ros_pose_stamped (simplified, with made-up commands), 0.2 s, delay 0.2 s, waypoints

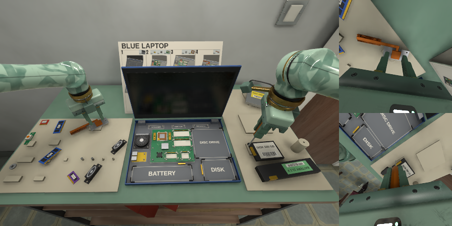R 413 -276 138, 0 -1 -100, 94 -35 0, 17. L 549 295 44, 0 0 -100, 60 -80 0, 35. Base. Head -1 47. Camera 151 -1 508, 68 -1 -73, -1 -100 0
right_pose: {position: {x: 0.4133, y: -0.2762, z: 0.1381}, orientation: {x: 0.822, y: 0.569, z: -0.001, w: 0.002}}
right_gripper: {position: 0.0167}
left_pose: {position: {x: 0.5494, y: 0.2946, z: 0.0439}, orientation: {x: -0.949, y: -0.316, z: 0.000, w: 0.002}}
left_gripper: {position: 0.0348}
base: {forward: 0.0000, left: 0.0000, turn_left: 0.000}
head: {pan: -0.014, tilt: 0.825}

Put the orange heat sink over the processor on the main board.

right_pose: {position: {x: 0.4136, y: -0.2757, z: 0.1381}, orientation: {x: 0.822, y: 0.569, z: -0.001, w: 0.002}}
right_gripper: {position: 0.0145}
left_pose: {position: {x: 0.5525, y: 0.2942, z: 0.0285}, orientation: {x: -0.950, y: -0.312, z: 0.000, w: 0.002}}
base: {forward: 0.0002, left: -0.0005, turn_left: 0.000}
head: {pan: -0.016, tilt: 0.826}
